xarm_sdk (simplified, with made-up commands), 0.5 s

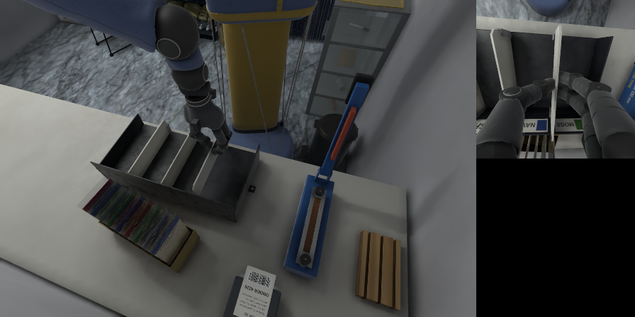R 595 -180 157, 3 6 -100, 35 93 7, 0, tips 0 -10 176, 15 10 177, -15 10 177. Base. Camera 1030 -84 756, -54 -3 -84, 2 100 -5
arm.set_servo_cartesian([595.5, -179.5, 156.6, 176.1, 0.3, 159.5])
arm.set_gripper_position(0)
arm.move_thumb(0.0, -10.5, 175.5)
arm.move_index(15.2, 10.1, 177.3)
arm.move_middle(-15.2, 10.2, 177.3)
base.move(0.0, 0.0, 0.0)

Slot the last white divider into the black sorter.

arm.set_servo_cartesian([599.6, -181.4, 146.9, 175.5, 0.6, 159.6])
arm.move_thumb(0.0, 8.1, 166.3)
arm.move_index(15.2, -4.3, 171.0)
arm.move_middle(-15.2, -4.6, 170.5)
base.move(-0.1, 0.1, 0.0)
